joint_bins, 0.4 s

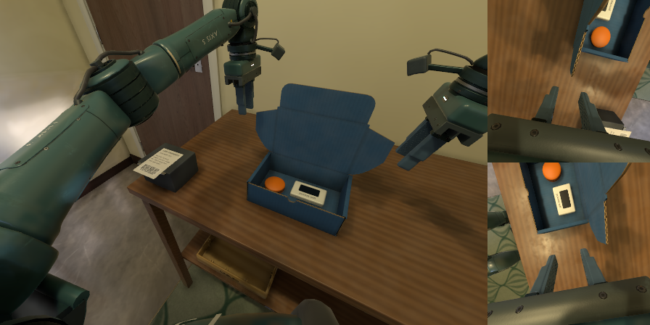R joints 91 42 -65 93 -81 103 -26, 485 -176 197, 4 24 -97, 98 -18 0, 39. L joints 99 17 -73 43 -94 108 -72, 609 176 197, -1 -8 -100, -99 17 0, 34. Torso joints 260. Base. Head 18 39. Camera 111 26 420, 74 23 -63, 30 -95 0

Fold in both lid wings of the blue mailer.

155 104 81 69 120 131 89 78 126 129 128 131 128 127 129 80 132 128 128 128 128 128
